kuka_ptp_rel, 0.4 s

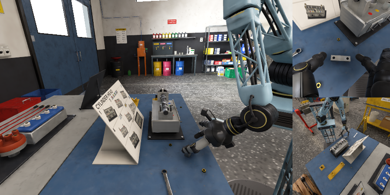R joints -50 42 32 138 -97 66 -103, 346 395 60, 73 -6 -68, -4 -100 5, 90, tips 0 -58 176, 30 122 159, 0 56 178, -30 124 157. Torso joints 549. Base. Camera 149 944 465, 60 -73 -33, -78 -62 -3

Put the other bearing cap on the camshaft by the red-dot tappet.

PTP_REL {A1 0.18, A2 1.78, A3 -0.12, A4 -0.28, A5 -1.35, A6 0.74, A7 1.19}
GRIP(90.6)
